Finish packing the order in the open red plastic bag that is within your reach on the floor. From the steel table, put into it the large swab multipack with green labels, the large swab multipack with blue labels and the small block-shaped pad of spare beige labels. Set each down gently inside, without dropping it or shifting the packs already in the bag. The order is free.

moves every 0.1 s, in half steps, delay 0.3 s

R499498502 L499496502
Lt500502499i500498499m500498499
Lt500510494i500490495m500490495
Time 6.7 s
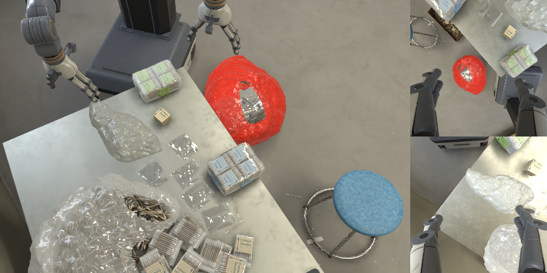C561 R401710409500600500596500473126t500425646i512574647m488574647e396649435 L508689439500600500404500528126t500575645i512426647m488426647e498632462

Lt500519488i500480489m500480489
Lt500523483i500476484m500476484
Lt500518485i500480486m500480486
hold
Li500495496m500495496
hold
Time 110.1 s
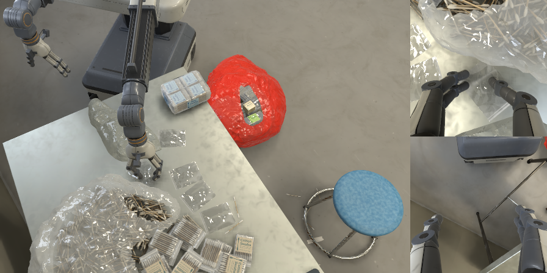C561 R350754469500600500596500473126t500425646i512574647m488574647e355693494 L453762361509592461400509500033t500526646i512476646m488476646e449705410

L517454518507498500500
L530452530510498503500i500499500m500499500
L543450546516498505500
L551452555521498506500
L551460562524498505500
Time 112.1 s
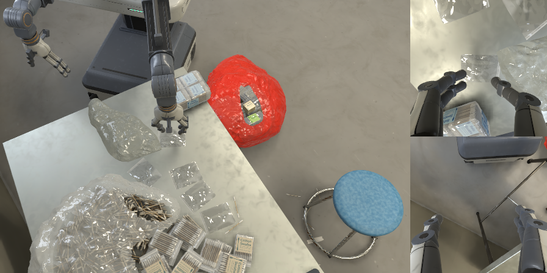C561 R350754469500600500596500473126t500425646i512574647m488574647e355693494 L472752400500600500400500498043t500531645i512470646m488470646e470692425

L495530504
L496528502498496499500
L497522500
L499516502
L499510502
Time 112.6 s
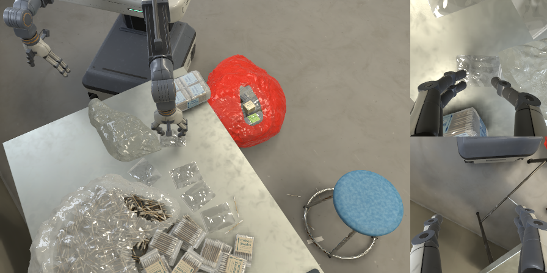C561 R350754469500600500596500473126t500425646i512574647m488574647e355693494 L471758400500600500400500496043t500531645i512470646m488470646e469696425

L500508503
L502506501
L502504501
L500502500500502500500
L501500498500504500500
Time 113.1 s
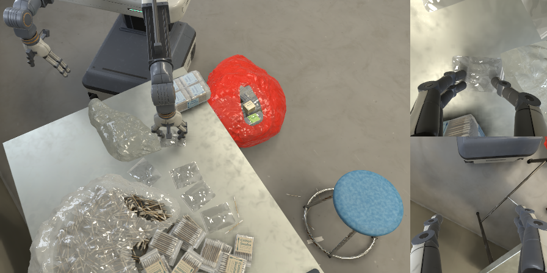C561 R350754469500600500596500473126t500425646i512574647m488574647e355693494 L471763400500600500400500495043t500531645i512470646m488470646e468700425

L504498498500512500500
L508498496500522500500
L509498494500530500500
L510498493500534500500
L512498494500534500500
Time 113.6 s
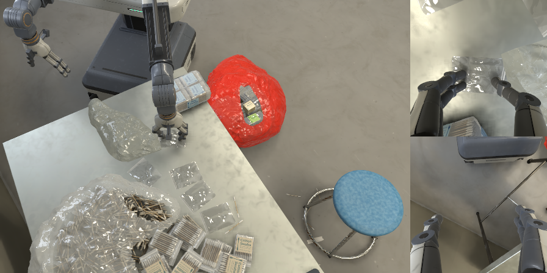C561 R350754469500600500596500473126t500425646i512574647m488574647e355693494 L472763400500600500400500500043t500531645i512470646m488471646e469701425

L513498493500534500500
L512498491500534500500
L510498493500536500500i500499500
L510498493500536500500
L512498494500534500500
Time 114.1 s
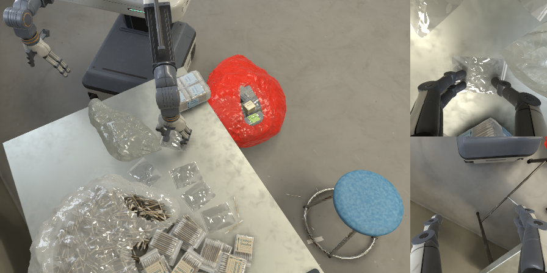C561 R350754469500600500596500473126t500425646i512574647m488574647e355693494 L475763398500600500405500530043t500531645i512471646m488471646e471701423

L513498493500534500500
L510498493500534500500i500499501
L510498493500534500500m500499500
L510498493500534500500
L510498493500534500500
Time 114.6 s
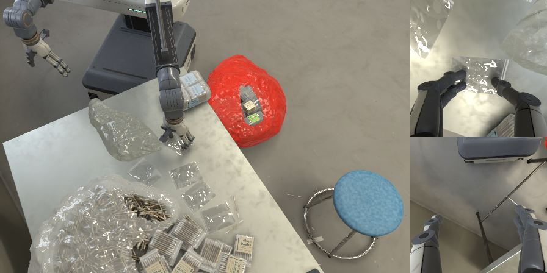C561 R350754469500600500596500473126t500425646i512574647m488574647e355693494 L478763395500600500419500558044t500531645i512470646m488471646e474701421

L510500493500534500500
L510500493500534500500i500499500
L510500493502532501500
L508498496502526501500
L505498496500518500500
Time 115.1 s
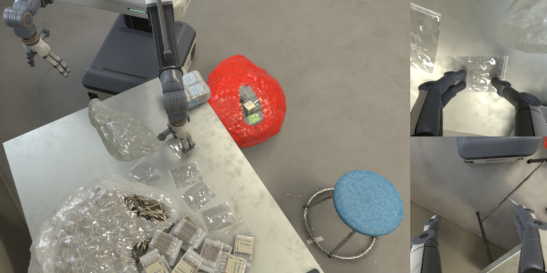C561 R350754469500600500596500473126t500425646i512574647m488574647e355693494 L480763393500600499440501580044t500531645i512471647m488470646e476701419

hold
hold
Li500498500
hold
hold
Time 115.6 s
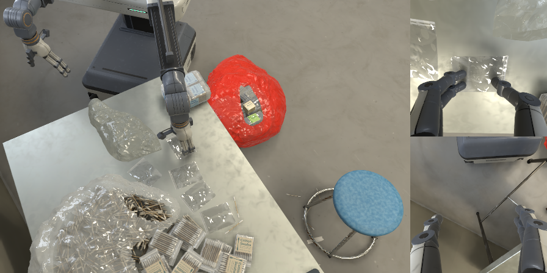C561 R350754469500600500596500473126t500425646i512574647m488574647e355693494 L482763392500600500454500589044t500531645i512470647m488470646e478701417

hold
L500492503i500499501m500501500
L500486503t500505500i500494501m500496500
L503474502t500513500i500487500m500487500
L509464502t500521500i500480499m500479500
L527458508t500525500i500476499m500474500
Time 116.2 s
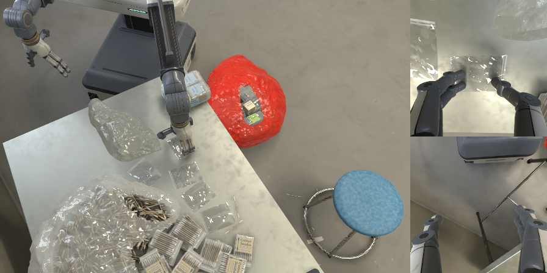C561 R350754469500600500596500473126t500425646i512574647m488574647e355693494 L482763392500600500454500589045t500531645i512469647m488470646e478701417

L546456515t500527500i500477500m500477500
L572458525t500524500i500474499m500473499
L591464532t500523495i500474494m500474494
L601470539499500502500t500515495i500482494
L603474543t500511495
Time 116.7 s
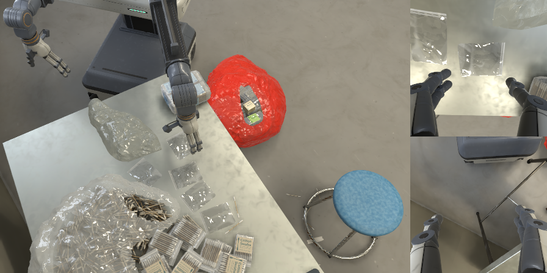C561 R350754469500600500596500473126t500425646i512574647m488574647e355693494 L489754394500600500454500589106t500563646i512439647m488440647e482694418

L604480549499500504500
L603486553497500508500t500504498
L598492560496500509500t500500499
L594496565496498509500t500499500
L593504569494498511500
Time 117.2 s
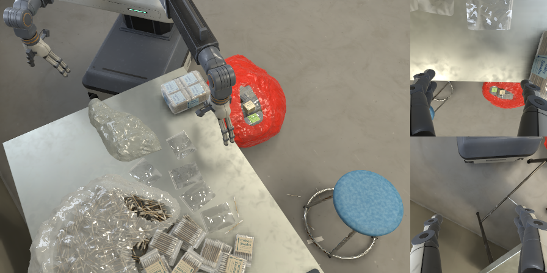C561 R350754469500600500596500473126t500425646i512574647m488574647e355693494 L515748405497600499454500589126t500584641i512418641m488417641e504688427

L588510572494498511500
L583518576494500511500
L578526580494500511500
L572536583494498511500
L566540585494498511500
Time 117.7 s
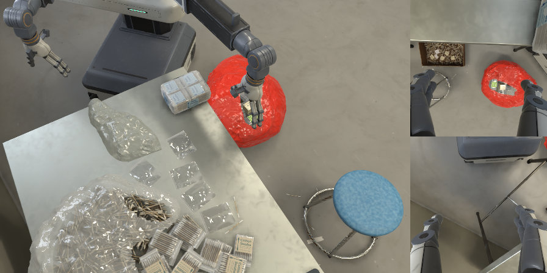C561 R350754469500600500596500473126t500425646i512574647m488574647e355693494 L539749422488599494453500588126t500584640i512418641m488417641e530689444

L558548585494500511500
L552556583494500511500
L544566581494500511500
L538572579494498511500
L533578576494498511500
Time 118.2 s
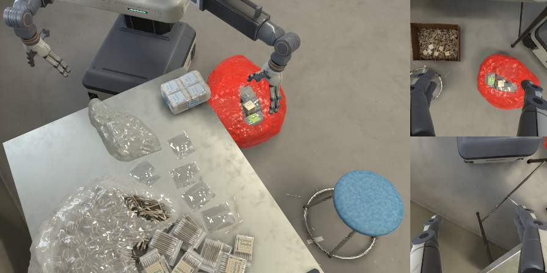C561 R350754469500600500596500473126t500425646i512574647m488574647e355693494 L556760443478597488453500588126t500584640i512418641m488417641e550699465

L526582571494498511500
L519588567494500511500
L513594563494500511500
L510598556494500511500
L507600550494498511500
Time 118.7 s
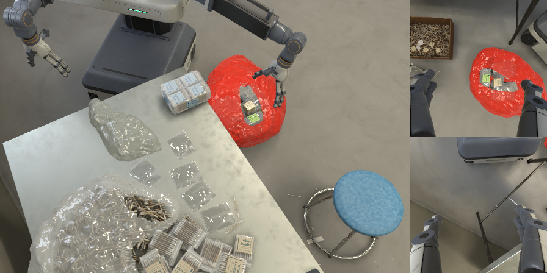C561 R350754469500600500596500473126t500425646i512574647m488574647e355693494 L565780462468593483452500588126t500584640i512418641m488417641e563717484

L505602546494498508500
L506602542496500505500
L508596539498500503500
L507584533
L506562525
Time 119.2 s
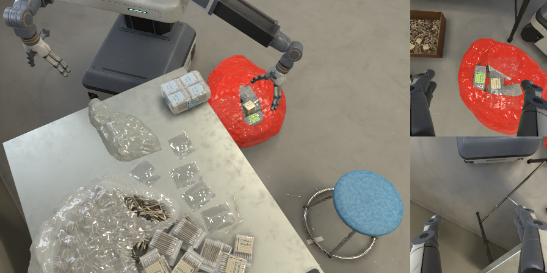C561 R350754469500600500596500473126t500425646i512574647m488574647e355693494 L567807475460589477451500587126t500584640i512418641m488417641e570742498

L503538515
L502516507
hold
hold
hold
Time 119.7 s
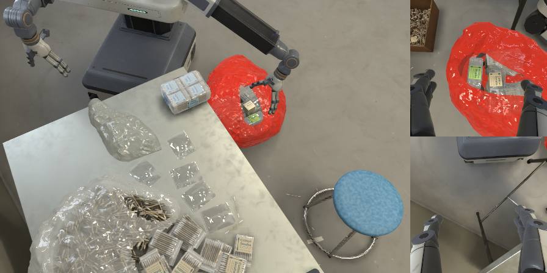C561 R350754469500600500596500473126t500425646i512574647m488574647e355693494 L569824482459588477451500587126t500584640i512418641m488417641e574759505

L496486499499500502500
L492472497499500504500
L483450492497500508500
L477430487493500512500
L468414483491500516500
L462406481489500517500
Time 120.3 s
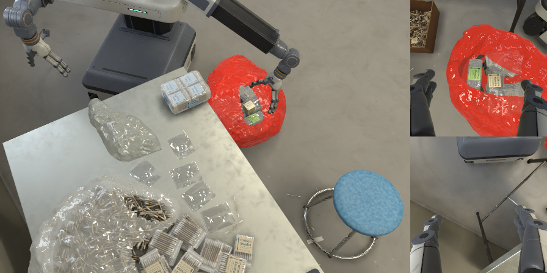C561 R350754469500600500596500473126t500425646i512574647m488574647e355693494 L568821481457587476451500587126t500584640i512418641m488417641e573758505

L456402479488502519500
L453404479489502521500
L450408477487502523500
L448410475487500523500
L441416475489500521500
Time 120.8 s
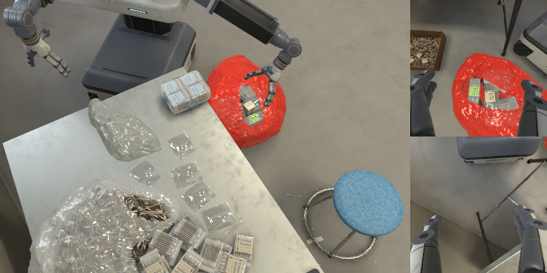C561 R350754469500600500596500473126t500425646i512574647m488574647e355693494 L558798476445578470452500588126t500584640i512418641m488417641e571744505

L435422473489500521500
L426432471489502521500
L419438471490502520500
L413444472488500519500
L412446473488500519500
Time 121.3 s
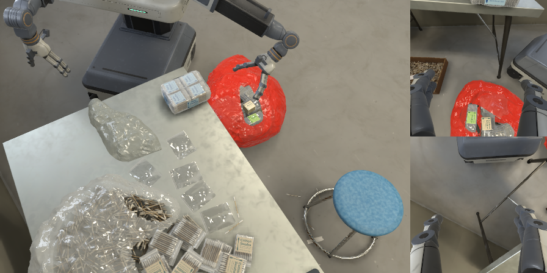C561 R350754469500600500596500473126t500425646i512574647m488574647e355693494 L543777470432563463452500588126t500584640i512418641m488417641e564732503

L415442476490500520500
L420436479491502518500
L432436483491500516500
L444438487494500511500
L462452494497500508500
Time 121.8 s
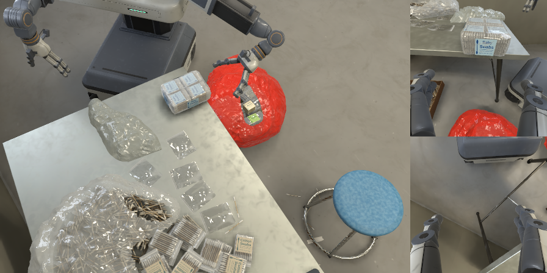C561 R350754469500600500596500473126t500425646i512574647m488574647e355693494 L520762463422547459453500588126t500584640i512418641m488417641e549727501

L477466497
L490482500
hold
L500498500
hold
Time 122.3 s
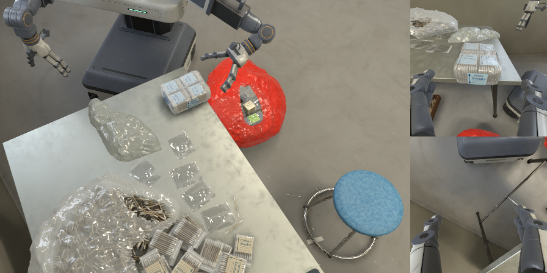C561 R350754469500600500596500473126t500425646i512574647m488574647e355693494 L509750460419540457453500588126t500584640i512418641m488417641e539720500

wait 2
L494502498
L488506493
L479514489
L472520484
L466522482
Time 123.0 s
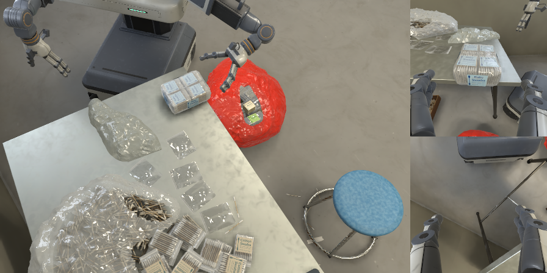C561 R350754469500600500596500473126t500425646i512574647m488574647e355693494 L509750460419540457453500588126t500584640i512418641m488417641e538720500

L465522480
L468520483
L471516485
L476512489
L482508491
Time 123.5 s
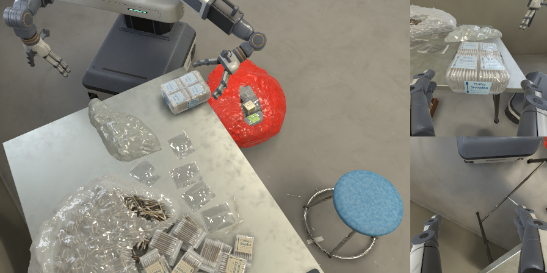C561 R350754469500600500596500473126t500425646i512574647m488574647e355693494 L501756456419540457453500588126t500584640i512418641m488417641e532724496

L488504493
L491502496
hold
hold
hold
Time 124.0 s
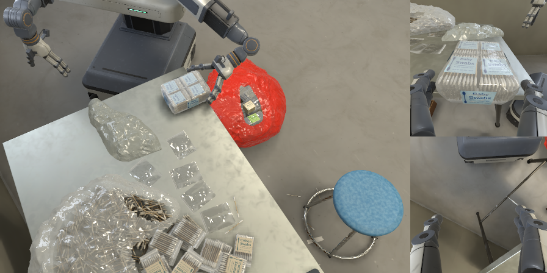C561 R350754469500600500596500473126t500425646i512574647m488574647e355693494 L496759453419540457453500588126t500584640i512418641m488417641e527727494

Lt500492505i500507505m500508505
Lt500488505i500510505m500511505
Lt500499501i500499500m500511505
Lt500504498i500497498m500511502
Lm500513501
Lt500496502i500506503m500504502
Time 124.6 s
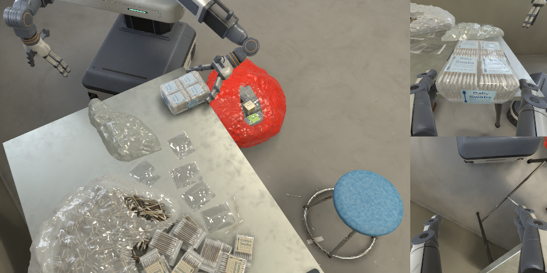C561 R350754469500600500596500473126t500425646i512574647m488574647e355693494 L496759453419540457453500588126t500577644i512421644m488425645e527727494

Lt500481507i500517507m500510504
Lt500469509i500526509m500519505
Lt500470507i500525506m500527504
Lt500471506i500525505m500533501
Lt500472506i500520504m500535500
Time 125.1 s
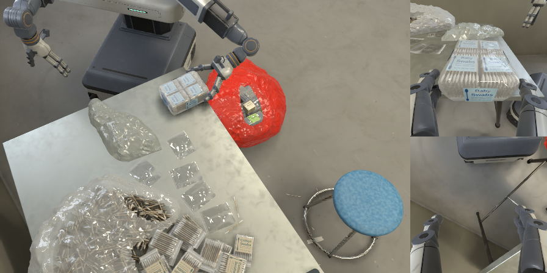C561 R350754469500600500596500473126t500425646i512574647m488574647e355693494 L496759453419540457453500588126t500575645i512427646m488434648e527727494

Lt500472504i500519503m500534499
Lt500472504i500516502m500531499
hold
hold
Lt500474500i500517500m500532497
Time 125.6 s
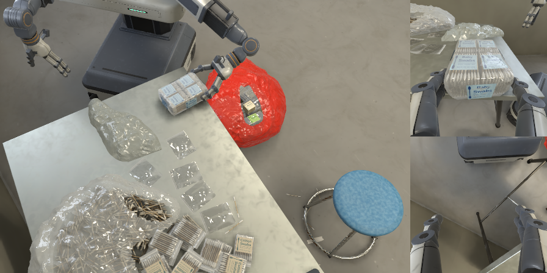C561 R350754469500600500596500473126t500425646i512574647m488574647e355693494 L496759453419540457453500588106t500564648i512440650m488442649e527727494

Lt500474500i500517500m500532497
Lt500474499i500517500m500532497
hold
hold
Lt500474497i500518498m500534495
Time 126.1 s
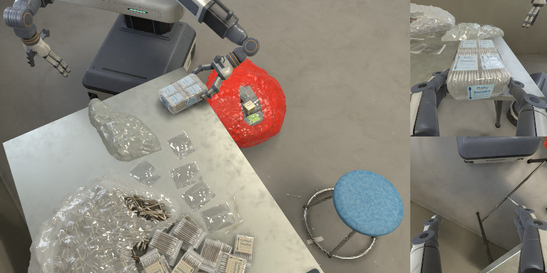C561 R350754469500600500596500473126t500425646i512574647m488574647e355693494 L496759453419540457453500588093t500557648i512446650m488447648e527727494

Lt500474497i500519498m500534495
hold
hold
Lt500480499i500513499m500522498
L497494500501502498500t500488500i500507499m500515499
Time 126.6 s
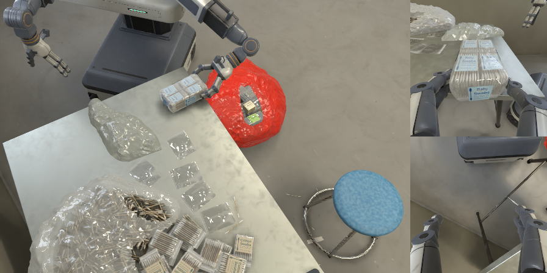C561 R350754469500600500596500473126t500425646i512574647m488574647e355693494 L496759453419540457453500588083t500552646i512451648m488452648e527727494

L497488500503502492500t500494500i500503499m500511499
L494478498507500488500t500498500i500498499m500507500
L489466494512500481500t500501500i500495500m500505500
L486454492517500475500t500502501i500494500m500503500
L483448489519500469500t500503500i500497500m500502500
L480448487521500466500m500505500
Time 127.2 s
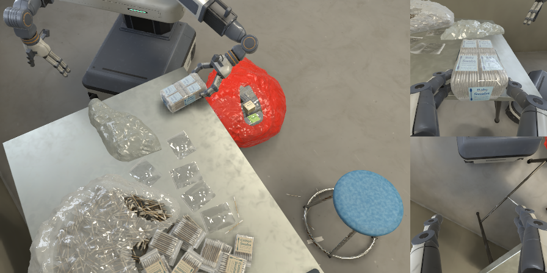C561 R350754469500600500596500473126t500425646i512574647m488574647e355693494 L495757452422547459454500589084t500552646i512450647m488452647e525723493

L477450485521500466500t500497500i500503500m500509500
L473450482522500469500t500492500i500507500m500514499
L471452483522500469500t500489501i500509500m500515499
L467456480520500467500t500488501m500516499
L466460479520500467500t500483500i500512500m500520498
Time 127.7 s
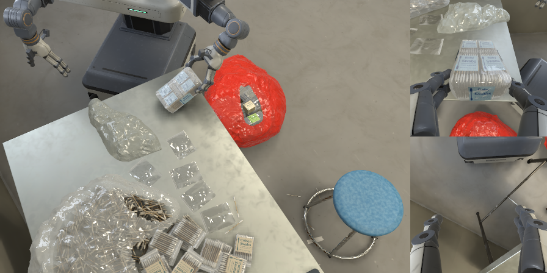C561 R350754469500600500596500473126t500425646i512574647m488574647e355693494 L490745449439573470453497588090t500557646i512447647m488451647e513701487

L464462478520500467500t500484500i500510500
L463464476520500467500t500485500m500517499
L458468476520500467500t500488501i500508500m500515500
L457472474522500469500t500490501i500506500m500513500
L455474473522500469500t500491501i500505500m500512500
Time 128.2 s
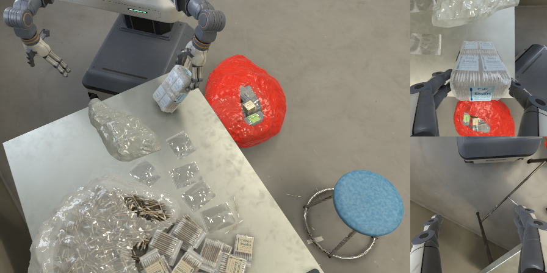C561 R350754469500600500596500473126t500425646i512574647m488574647e355693494 L482735444464592485452495588087t500555645i512450647m488451647e495684476

L456478472520500467500t500492501i500503500m500511500
L461480472519500469500t500493501i500502500m500510500
L467478474519502472500t500494501
L487470480515506477500i500502500
L515462487511514483500m500512499
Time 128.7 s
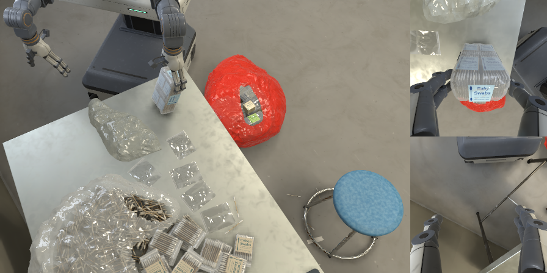C561 R350754469500600500596500473126t500425646i512574647m488574647e355693494 L472730438493600503450493586088t500555645i512450647m488451647e474675461

L546454492506522489500t500492500i500504500m500515499
L571450499501530496500t500491500i500505500m500517499
L588452504500536500500m500516499
L594458509500538500500m500512500
L594464509500538500500t500491501i500504501m500511500
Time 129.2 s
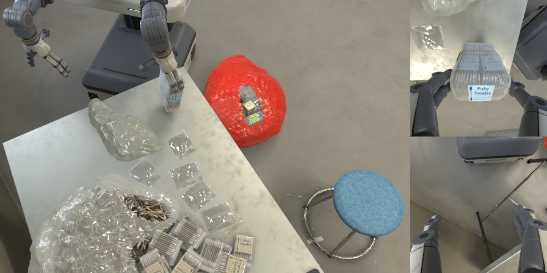C561 R350754469500600500596500473126t500425646i512574647m488574647e355693494 L475721434510599513459493591089t500557645i512449647m488451647e465669450

L594468512500540500500i500503500
L595472517500540500500t500492501
L595478520500540500500t500491501i500504500m500516499
L593482523500538500500
L589486525498538499500m500514499
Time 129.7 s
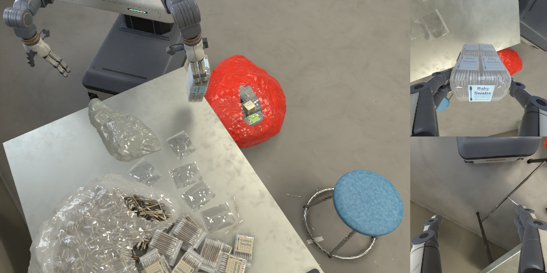C561 R350754469500600500596500473126t500425646i512574647m488574647e355693494 L500712435513599508492493599089t500556645i512449647m488450647e483660452

L588492530498540499500m500512500
L587496531500540500500
L584502534501540498500
L579506538501540498500m500514499
L577514541500540500500
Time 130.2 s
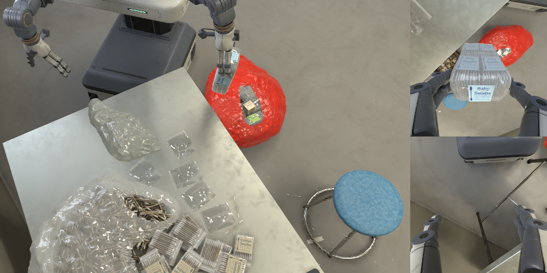C561 R350754469500600500596500473126t500425646i512574647m488574647e355693494 L523709442515599502527493596089t500557645i512449647m488451647e502658460

L573520543500538500500
L569526545500538500500m500512500
L563532546500540500500
L559540545500540500500
L552548545500540500500m500514499
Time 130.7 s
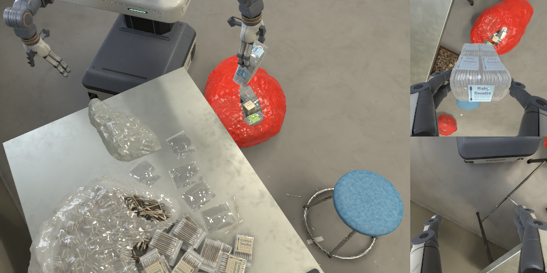C561 R350754469500600500596500473126t500425646i512574647m488574647e355693494 L544714451515599497559493581089t500557645i512449647m488451647e519660470

L546556545498538499500
L540564543498536499500
L535568540501530498500m500512500
L529568535501522498500
L523558530500512500500
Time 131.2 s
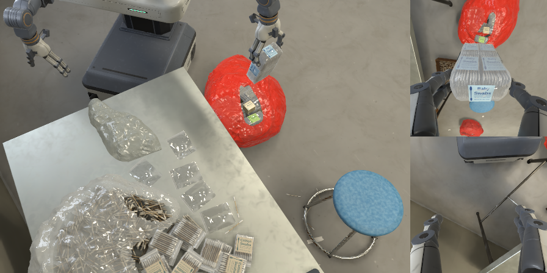C561 R350754469500600500596500473126t500425646i512574647m488574647e355693494 L558727462513599492583494556089t500557645i512449647m488451647e532670482

L516540522500506500500m500514500
L509522512
hold
hold
hold
